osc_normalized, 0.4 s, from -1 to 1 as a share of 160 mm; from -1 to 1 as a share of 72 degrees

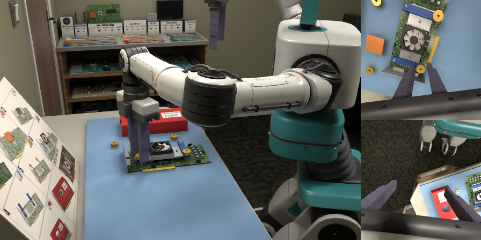R 339 -155 1126, 0 0 -100, 0 100 0, 128. L 462 271 906, 0 0 -100, -80 60 0, 32. Base. Camera 137 1061 1393, 24 -88 -41, -97 -26 0

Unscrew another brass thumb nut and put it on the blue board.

[0.000, 0.000, 0.000, 0.000, 0.000, 0.000, -1.00, 0.000, 0.000, 0.000, -0.003, -0.003, -0.353, 0.81, 0.000, 0.000, 0.000]
